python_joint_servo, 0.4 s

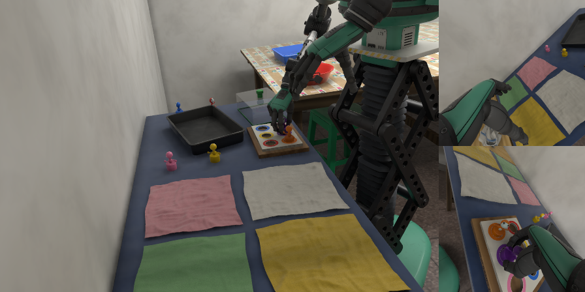R joints -27 40 -24 125 3 -47 27, 278 -160 46, 0 -2 -100, 94 34 0, 27, tips 15 25 124, 24 67 125, 6 67 125, -10 43 55, -22 42 50. L joints 48 74 -41 109 82 -63 1, 481 296 350, 0 -1 -100, -87 49 0, 96, tips 15 12 123, 21 -106 124, 4 -106 125, -13 -107 122, -28 -104 102. Torso joints 394. Base. Camera 968 875 608, -34 -83 -44, -89 43 -11
right.servo_j([-0.468, 0.707, -0.427, 2.173, 0.046, -0.822, 0.478])
right.gripper.move(0.027)
right.move_thumb(0.015, 0.025, 0.124)
right.move_index(0.024, 0.067, 0.125)
right.move_middle(0.006, 0.067, 0.125)
right.move_ring(-0.010, 0.043, 0.055)
right.move_little(-0.022, 0.042, 0.050)
left.servo_j([0.838, 1.294, -0.713, 1.911, 1.432, -1.104, 0.016])
left.gripper.move(0.096)
left.move_thumb(0.015, 0.012, 0.123)
left.move_index(0.021, -0.106, 0.124)
left.move_middle(0.004, -0.106, 0.125)
left.move_ring(-0.013, -0.107, 0.122)
left.move_little(-0.028, -0.104, 0.102)
torso.move(0.394)
base.move(0.000, 0.000, 0.000)

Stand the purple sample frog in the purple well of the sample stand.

right.servo_j([-0.466, 0.700, -0.431, 2.157, 0.040, -0.809, 0.477])
right.gripper.move(0.012)
right.move_thumb(0.015, 0.038, 0.121)
right.move_index(0.023, 0.060, 0.123)
right.move_middle(0.006, 0.059, 0.122)
right.move_ring(-0.010, 0.042, 0.056)
